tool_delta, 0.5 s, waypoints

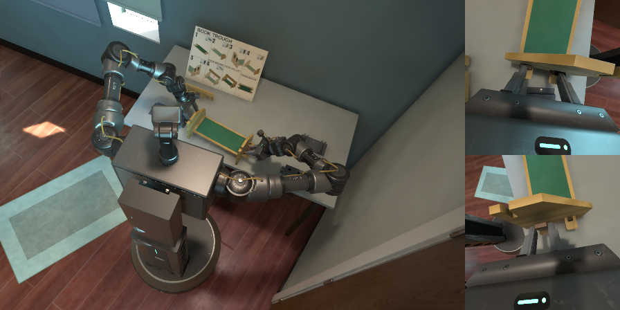R 241 1470 801, -54 79 30, 49 0 87, 22. L -49 1489 1001, 42 87 -23, -49 0 -87, 60. Base. Camera 1569, 9 88 46, 99 -10 0

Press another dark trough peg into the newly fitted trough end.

R506499506500500500478 L499500502500499500499 B500500500
